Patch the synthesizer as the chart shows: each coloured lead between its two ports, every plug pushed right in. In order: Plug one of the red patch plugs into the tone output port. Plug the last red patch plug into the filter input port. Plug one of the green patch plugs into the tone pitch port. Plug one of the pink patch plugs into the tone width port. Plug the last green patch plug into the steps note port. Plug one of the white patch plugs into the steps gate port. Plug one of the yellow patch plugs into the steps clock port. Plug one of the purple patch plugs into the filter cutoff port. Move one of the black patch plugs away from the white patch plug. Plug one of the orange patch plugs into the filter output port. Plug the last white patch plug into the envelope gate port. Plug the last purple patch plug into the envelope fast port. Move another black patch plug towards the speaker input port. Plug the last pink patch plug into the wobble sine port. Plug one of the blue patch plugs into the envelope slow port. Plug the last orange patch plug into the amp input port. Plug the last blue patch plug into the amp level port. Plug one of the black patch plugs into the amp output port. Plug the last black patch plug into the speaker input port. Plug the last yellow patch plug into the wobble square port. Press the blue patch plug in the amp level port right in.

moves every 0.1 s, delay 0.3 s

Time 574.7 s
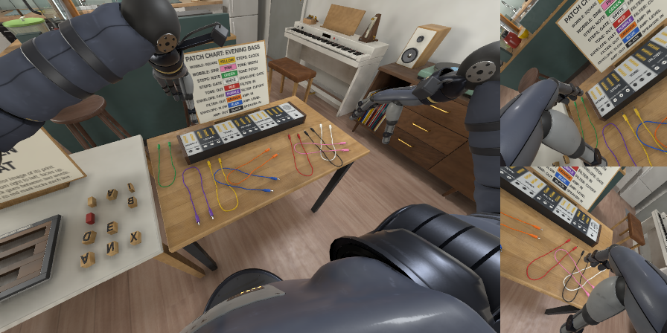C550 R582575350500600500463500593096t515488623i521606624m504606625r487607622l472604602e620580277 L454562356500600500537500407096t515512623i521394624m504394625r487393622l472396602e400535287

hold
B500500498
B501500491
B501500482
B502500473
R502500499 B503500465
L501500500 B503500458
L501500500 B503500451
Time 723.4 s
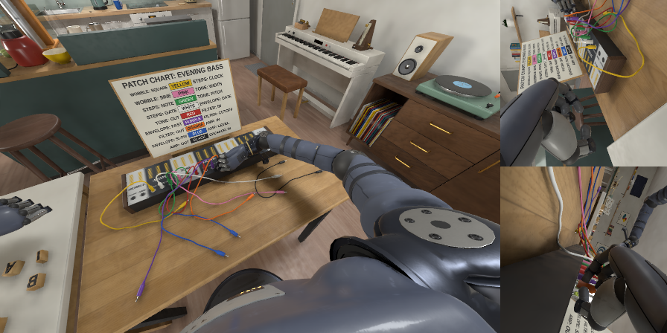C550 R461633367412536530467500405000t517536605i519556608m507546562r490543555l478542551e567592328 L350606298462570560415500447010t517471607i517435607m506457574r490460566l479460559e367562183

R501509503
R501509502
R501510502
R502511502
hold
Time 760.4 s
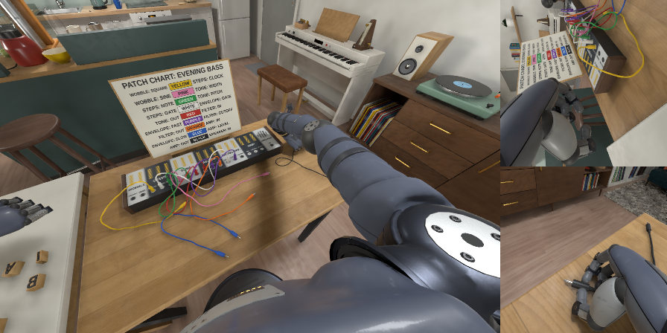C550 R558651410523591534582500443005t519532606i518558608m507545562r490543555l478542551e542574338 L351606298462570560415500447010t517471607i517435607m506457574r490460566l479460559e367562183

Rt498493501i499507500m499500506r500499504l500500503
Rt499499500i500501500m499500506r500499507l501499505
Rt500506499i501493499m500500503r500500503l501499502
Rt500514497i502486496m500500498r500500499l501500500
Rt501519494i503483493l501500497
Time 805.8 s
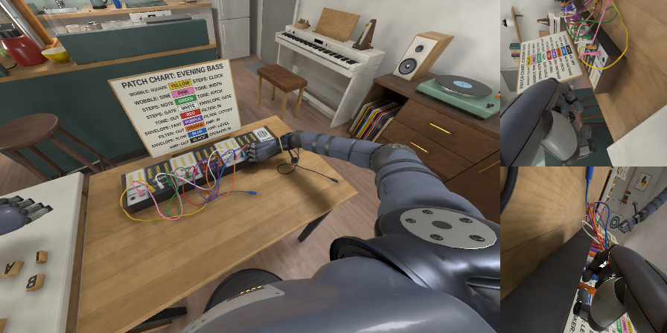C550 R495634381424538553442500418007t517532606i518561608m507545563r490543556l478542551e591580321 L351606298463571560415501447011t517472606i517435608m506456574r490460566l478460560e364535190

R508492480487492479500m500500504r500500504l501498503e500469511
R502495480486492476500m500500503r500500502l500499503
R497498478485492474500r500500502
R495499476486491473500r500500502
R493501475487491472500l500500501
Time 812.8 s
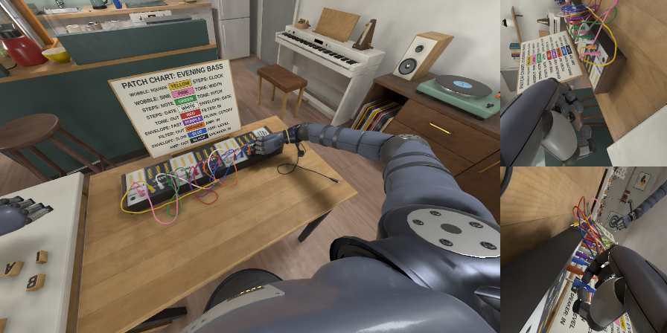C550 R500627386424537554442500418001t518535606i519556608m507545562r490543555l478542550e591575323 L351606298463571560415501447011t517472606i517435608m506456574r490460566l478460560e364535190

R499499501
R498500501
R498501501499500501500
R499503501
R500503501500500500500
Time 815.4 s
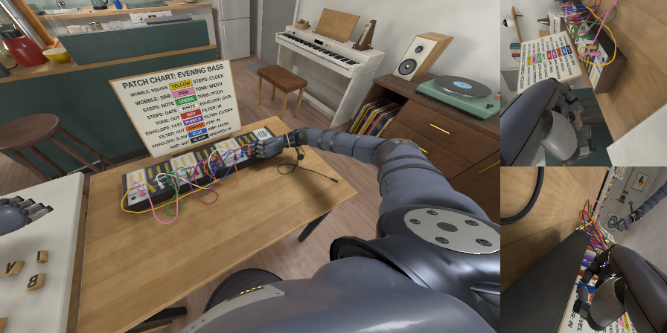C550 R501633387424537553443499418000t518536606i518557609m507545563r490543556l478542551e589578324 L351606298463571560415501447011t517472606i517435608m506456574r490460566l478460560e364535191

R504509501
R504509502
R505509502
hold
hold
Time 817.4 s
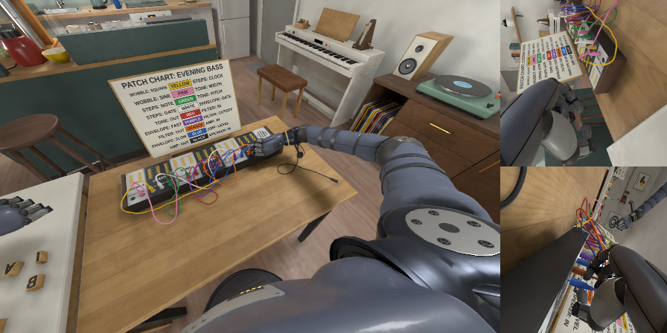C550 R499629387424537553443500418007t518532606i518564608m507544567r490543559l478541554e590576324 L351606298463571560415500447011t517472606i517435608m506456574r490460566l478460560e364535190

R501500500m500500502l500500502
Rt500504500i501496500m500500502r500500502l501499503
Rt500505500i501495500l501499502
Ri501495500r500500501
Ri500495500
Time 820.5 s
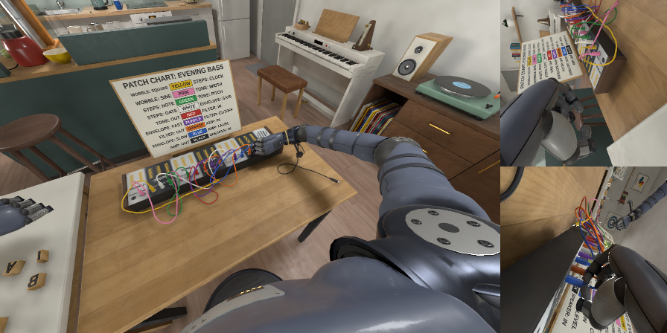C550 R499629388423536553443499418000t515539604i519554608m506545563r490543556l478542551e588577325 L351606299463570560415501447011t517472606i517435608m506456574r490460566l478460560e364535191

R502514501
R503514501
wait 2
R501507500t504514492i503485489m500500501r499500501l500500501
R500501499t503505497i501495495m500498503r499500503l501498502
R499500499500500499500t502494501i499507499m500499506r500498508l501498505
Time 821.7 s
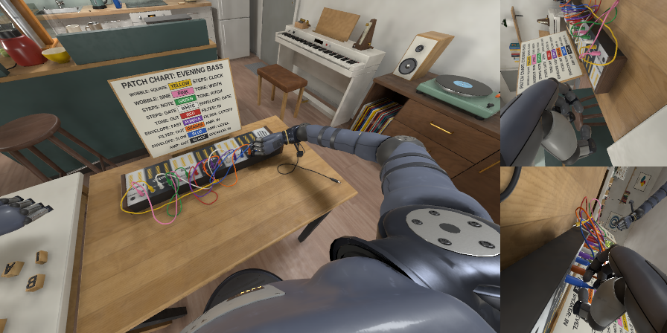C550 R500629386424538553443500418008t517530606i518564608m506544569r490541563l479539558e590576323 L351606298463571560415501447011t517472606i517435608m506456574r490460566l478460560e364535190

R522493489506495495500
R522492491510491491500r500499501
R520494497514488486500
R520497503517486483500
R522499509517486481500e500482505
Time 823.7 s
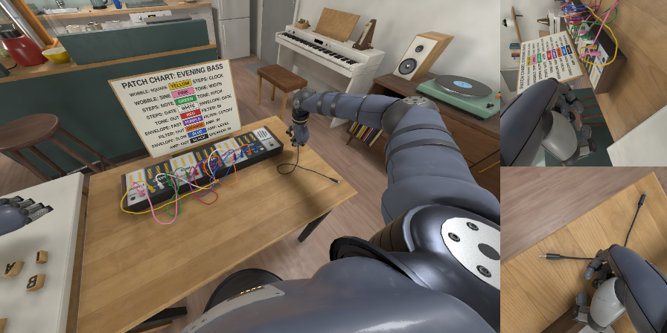C550 R546634403470587539574547451011t517529606i518565608m506544574r490540566l479539559e581555333 L351606298463571560415500447011t517472606i517435608m506456574r490460566l478460560e364535190

R508511508502486476500
R506513506502487478500
R504513505501491483500
R504511503500495489500
R502506501500498495500
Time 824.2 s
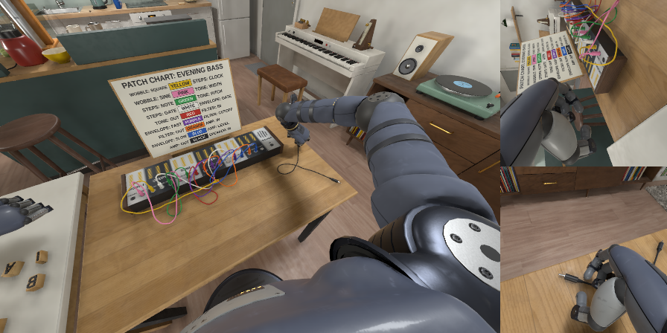C550 R553640408500592539597509477011t517529606i518565608m506544574r490540566l479539559e569557338 L351606298463571560415500447011t517472606i517435608m506456574r490460566l478460560e364535190

hold
hold
R503504501
R506508503
R509511504501501500500
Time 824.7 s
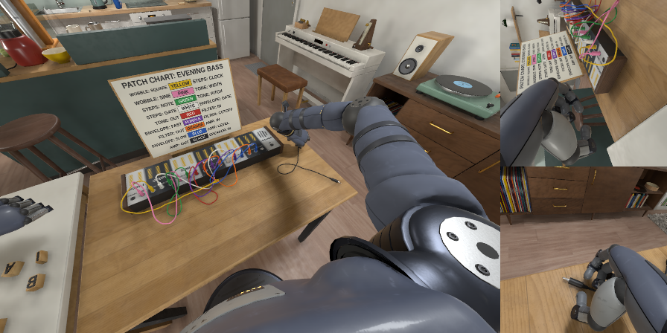C550 R554643409508591540598499481011t517529606i518565608m506544574r490540566l479539559e565559339 L351606298463571560415501447011t517472606i517435608m506456574r490460566l478460560e364535190

R510512504501502501500
R507513502
R503512501t500504500i500496500
R501510500t500505500i500495500
R500506500i500495500
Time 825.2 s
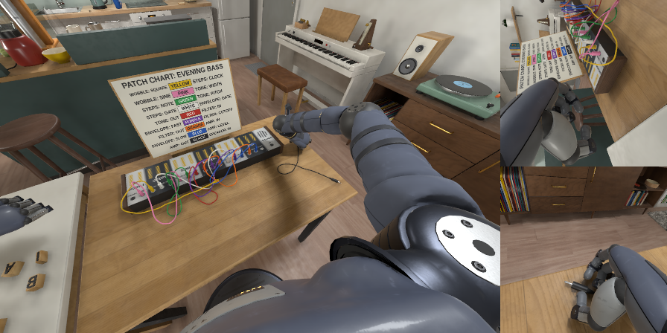C550 R558648411508591540598500479011t517529606i518565608m506544574r490540566l479539559e564563338 L351606298463571560415501447011t517472606i517435608m506456574r490460566l478460560e364535190

R500504500i501495500
Ri501495500
Rt500502500i501495500
Rt499500500i499500500
Rt500505497i500495497m500500499r500500499l500500499
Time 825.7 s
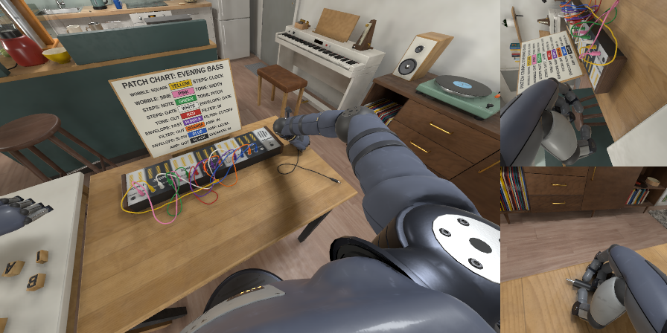C550 R558651411508591540598500480003t518533606i519558608m506544574r490540566l479539559e563565339 L351606298463571560415501447011t517472606i517435608m506456574r490460566l478460560e364535191

Rt501512494i502489493m500500497r500500497l501501498
R501500499t502517491i503485490l501501497
R500495499i503486492m500500497r500500497
R501486500t502515492m500500497r500500497l500500498
R501480500t501510495i502489495m500500497l500500498
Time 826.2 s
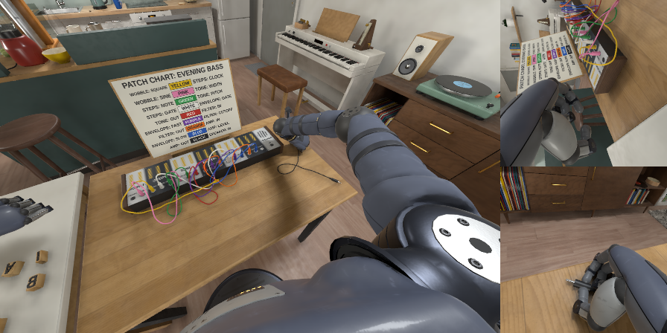C550 R558651411508591540598500480000t518535605i519556606m506544572r490540563l479540557e563565338 L351606298463571560415501447011t517472606i517435608m506456574r490460566l478460560e364535190

R500480500t500506497i501493497m500500497r500500497l500500498
R500484500m500500497l501501498
R500492500t501507496m500500497r500501497l500501498
Rm500500497l500501498
R500500500
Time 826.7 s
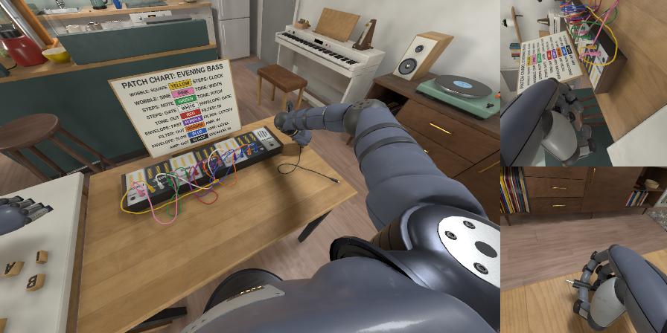C550 R559642411508591540598500480000t517535606i519556607m506544567r490540559l479540554e566559338 L351606298463571560415501447011t517472606i517435608m506456574r490460566l478460560e364535190

Rm500501498r500501498l500501498
R500499500500501500500
R500495499500503505500
R499490497500505510500r499502499
R500484495500509517500
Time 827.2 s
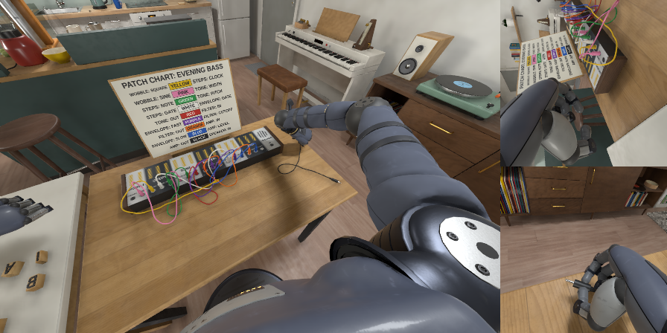C550 R559642411508591540598500479000t518535606i519556607m506545563r490542556l478542551e566559338 L351606298463571560415501447011t517472606i517435608m506456574r490460566l478460560e364535190

R498481493499513524500
R496481492499514527500t501508496i501492496m500500499
R494483491499514527500t501510495i502490495
R491485490498515527500t502512494i503489493
R489486490497514528500t502514493i503487492
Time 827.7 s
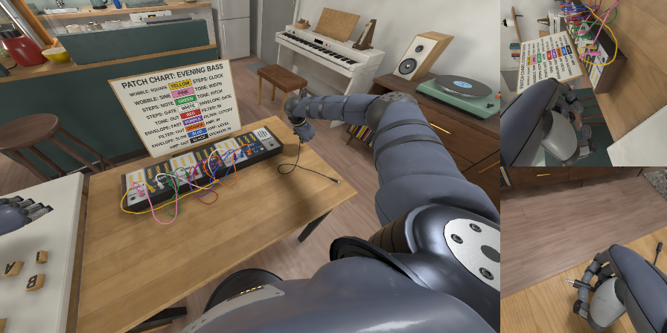C550 R556633408483590540586533461000t518535606i519556607m506545563r489543555l478542551e579554334 L351606298463571560415501447011t517472606i517435608m506456574r490460566l478460560e364535190

R487488489495514528500t502516491i503486491
R484489487495514527500t502517490i503484489
R481490486494513527500
R479491486492513527500i503484489e515503488
R477492486490513527500e511504491
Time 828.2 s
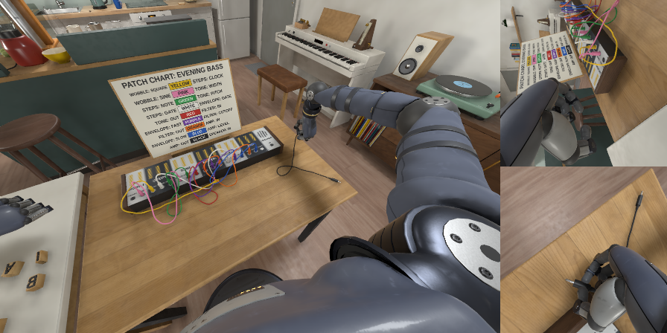C550 R548625402452575545545565439000t518535606i519556608m507545562r489543555l478542551e592554327 L351606298463571560415501447011t517472606i517435608m506456574r490460566l478460560e364535190

R475494486489513527500
R474497486488513525500
R472499487486513524500
R471501488484513524500
R471503489483513523500
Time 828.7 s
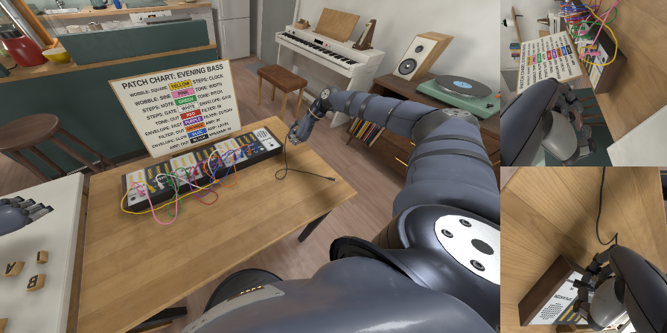C550 R534621395432554549494562422000t518535606i519556608m507545562r489543555l478542551e599558321 L351606298463571560415501447011t517472606i517435608m506456574r490460566l478460560e364535190

R471505491482514522500
R472507493482514521500
R472510496482512518500
R473512499484510515500
R477512501489506509500t503515492i503486491
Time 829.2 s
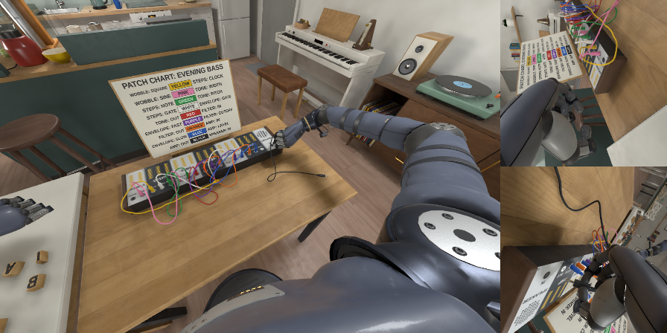C550 R518622390425540553453524415000t518535606i519556608m507545562r489543555l478542551e598567321 L351606298463571560415501447011t517472606i517435608m506456574r490460566l478460560e364535190

R483511502495503504500t502511495i502490494
R490505501498501502500t501507497i501493496m500501499
Rm500501500
Rt501507496
hold
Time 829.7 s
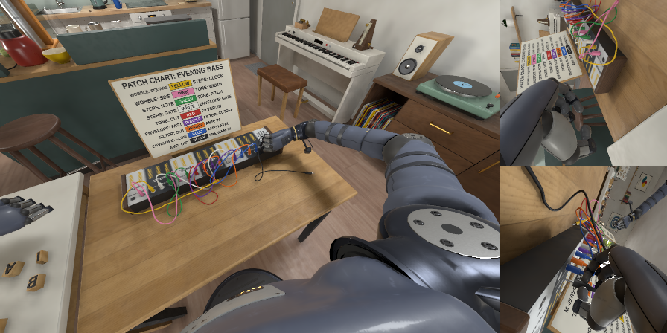C550 R507627390425538554442500419000t518535606i521556608m507545562r489543555l478542551e591574323 L351606298463571560415501447011t517472606i517435608m506456574r490460566l478460560e364535190

hold
hold
R500500500
R499501500
R498503500
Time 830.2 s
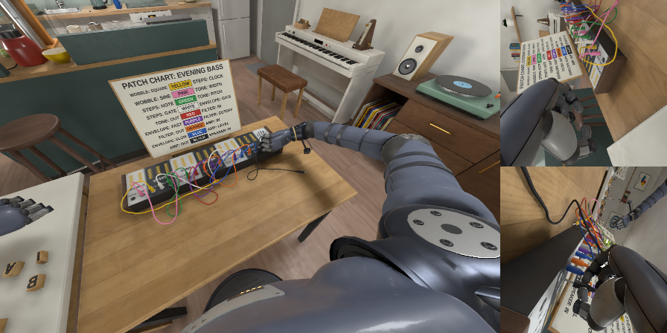C550 R507627390425538554442500418001t518535606i519556608m507546562r489543555l478542551e591574323 L351606298463571560415501447011t517472606i517435608m506456574r490460566l478460560e364535190

R498504500
R499504500
R500504500
R500504500
R500504500
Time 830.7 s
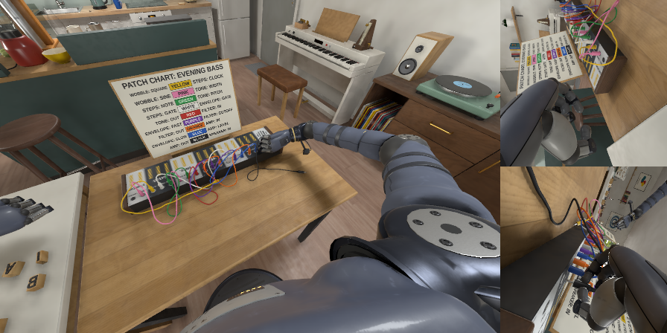C550 R507629390424538553442500418001t518535606i519556608m507546562r489543555l478542551e590575323 L351606298463571560415501447011t517472606i517435608m506456574r490460566l478460560e364535190

hold
hold
Rm500499500
Rt502509495i502491495
R500501500t502512494i502489494
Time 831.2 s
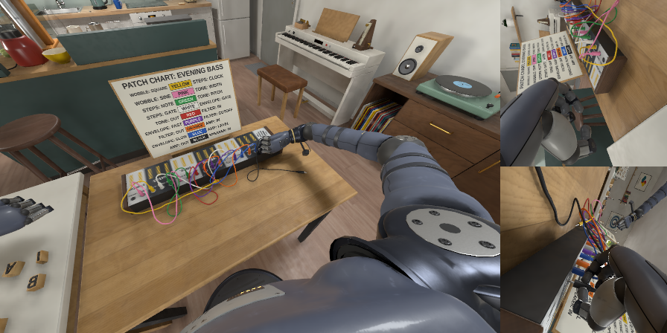C550 R507630390425538554442500418001t518535606i519556607m507546562r489543555l478542551e590576324 L351606298463571560415501447011t517472606i517435608m506456574r490460566l478460560e364535190

R501503500500500501500t503514493i503487492
R501505501t502516491i502485490
R502508502t503517490i502484488
R502511502i503484489
R502510502e496501502
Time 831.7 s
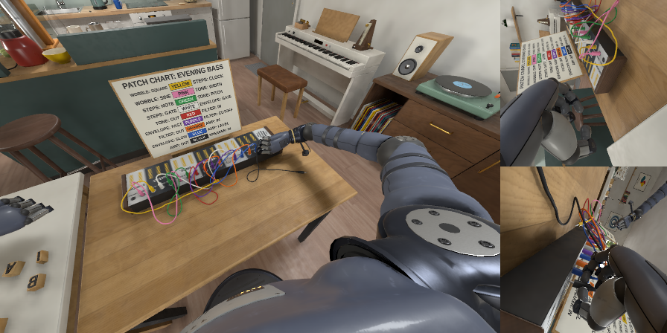C550 R507631390424537554442500418000t517535606i519556608m507545562r489543555l478542551e590576324 L351606298463571560415501447011t517472606i517435608m506456574r490460566l478460560e364535191

R503511502
R504511503
R504511504
R503510504
R502509503
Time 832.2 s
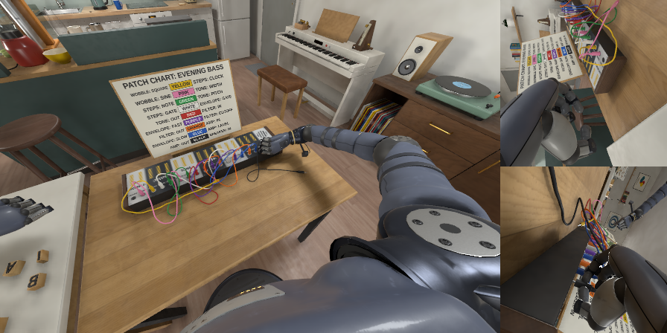C550 R507633391424537553442500418000t517536605i519556608m507545562r489543555l478542551e588577325 L351606298463570560415501447011t517472606i517435608m506456574r490460566l478460560e364535191

R502510502
R502511501
hold
R503512501
hold
hold
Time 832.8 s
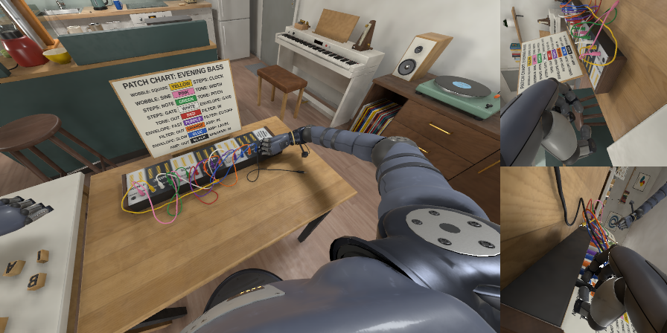C550 R507633392424536554442500418000t517536605i519556608m507545562r489543555l478542551e588578325 L351606298463570560415501447011t517472606i517435608m506456574r490460566l478460560e364535191

R501506500t503513493i503485491
R500501499t501506498i501493497
R499500500t500499500i501500500
R500501500t500498500i500502500
R502500498t500497501i500503500
R506498496t500496501i499504500
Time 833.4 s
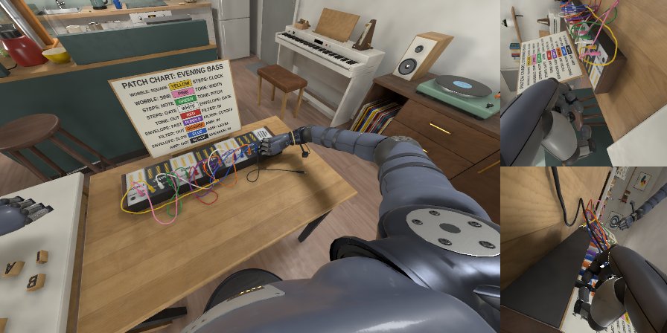C550 R507633390424537554442500418001t517535605i519557608m507545562r489543555l478542551e588577324 L351606298463571560415500447011t517472606i517435608m506456574r490460566l478460560e364535190

R514495491500500499500t500494501i499507500m500499504r500498504l500499503
R520493486498499497500t501497500m500499506
R524491484494497492500m500500506r500498507l501498506
R524490485491495485500m500500506r500500504l501499503
R523493487488494480500m500500506r500500504l501498503
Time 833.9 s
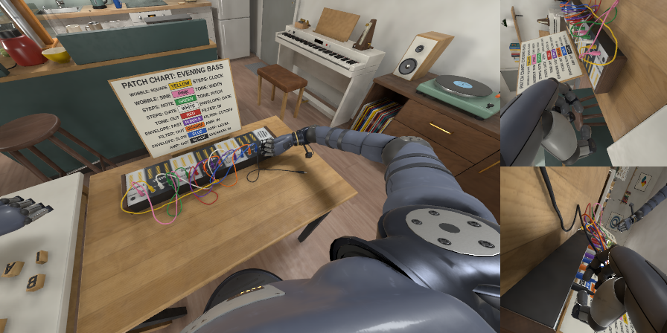C550 R513631386425540553443500418010t517529606i518564608m507544566r490541558l478541553e594574321 L351606298463571560415501447011t517472606i517435608m506456574r490460566l478460560e364535190

R522496489485493476500l501499503
R523498489484492474500r500500502
R524500490485493473500r500500502
R525502490487493472500l500500501
R524504490487492472500m500500501r500499501
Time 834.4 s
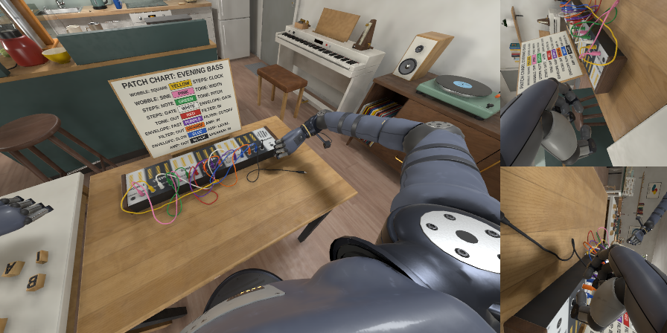C550 R526630378442575531453500412011t517529606i518565608m507544574r490541564l479539558e597562323 L351606298463571560415501447011t517472606i517435608m506456574r490460566l478460560e364535190

R523507490488492472500
R522509491489493471500
R521511492489493471500e470494517
R518512493490492471500e465498518
R515514494492492471500
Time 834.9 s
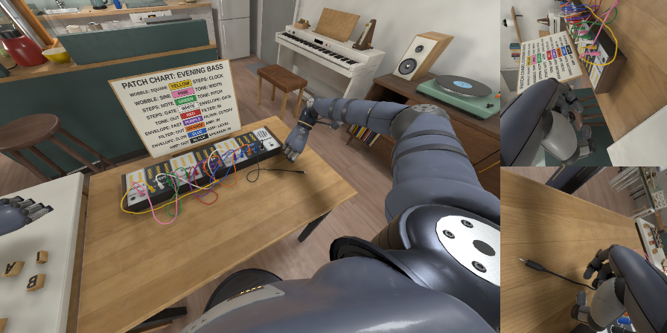C550 R541633371487599506465501406011t517529606i518565608m507544574r490540566l479539559e587557330 L351606298463571560415500447011t517472606i517435608m506456574r490460566l478460560e364535190

R512517494493493473500
R508517496495495480500
R505514498497497488500
R503508498498498494500
hold
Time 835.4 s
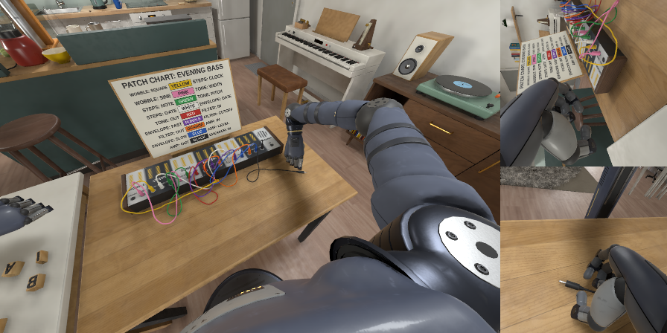C550 R551641368534594492478500403011t517529606i518565608m507544574r490540566l479539559e569560337 L351606298463571560415500447011t517472606i517435608m506456574r490460566l478460560e364535190

hold
hold
R499505496501497501500
R500511493501493502500
R501515492501493502500
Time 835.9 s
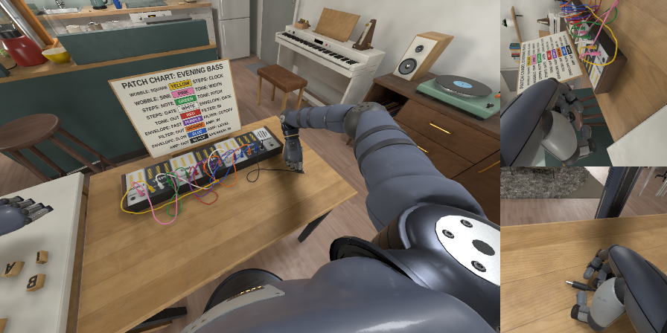C550 R552643367540591491479500402011t517529606i518565608m507544574r490540566l479539559e566562338 L351606298463571560415501447011t517472606i517435608m506456574r490460566l478460560e364535190

R501516494501495502500t500504500i500496500
R500513497t500505500i500495500
R499510499i500495500
Ri501495500
R500503500i501495500
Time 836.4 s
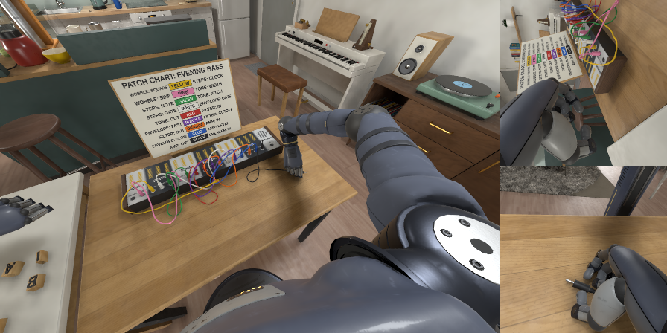C550 R552650364537593496489501401006t517532606i518562608m507544574r490540566l479539559e568564337 L351606298463571560415501447011t517472606i517435608m506456574r490460566l478460560e364535190

Rt500501500
Rt500500499i500498499
Rt500507496i501492496m500500497r500500498l500501498
Rt501514492i502487492r500500497l501500497
R501499500t502516492i503486492m500500497l501501497
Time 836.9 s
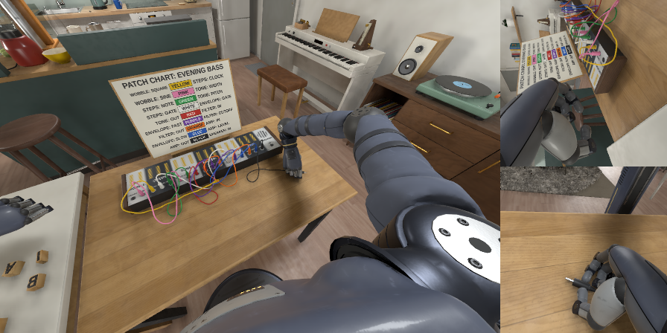C550 R552651364537593496489501401002t518534606i519558607m507544574r490540566l479539559e567565338 L351606298463571560415501447011t517472606i517435608m506456574r490460566l478460560e364535191

R501494500t502517492i503485492m500500497r500500497l501501497
R501486500t502515492i501486492m500500497r500500497
R500480500t501510495i502490495m500500497l500500498
R500480500t501506497i501493497m500500497r500501497l500500498
R500485500m500500497l500500498
